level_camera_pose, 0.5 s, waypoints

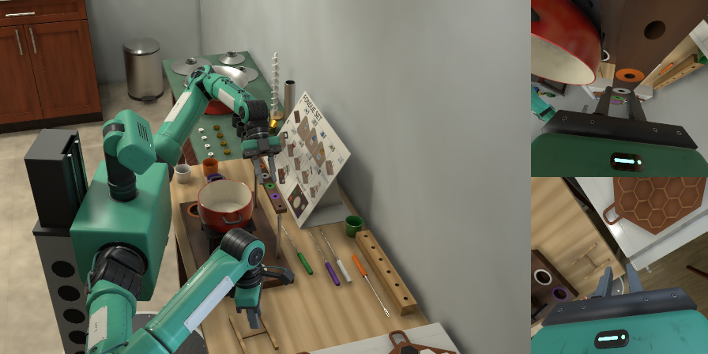R -6 1090 973, 14 99 -2, -12 0 -99, 26. L 22 1081 1498, 20 71 -68, 96 0 28, 29. Base. Camera 1309, 1 58 81, 100 -2 0
R499773493514599498488500401026 L506770624520571432596500528029 B500500500

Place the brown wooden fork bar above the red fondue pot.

L506773625520571432596499528019
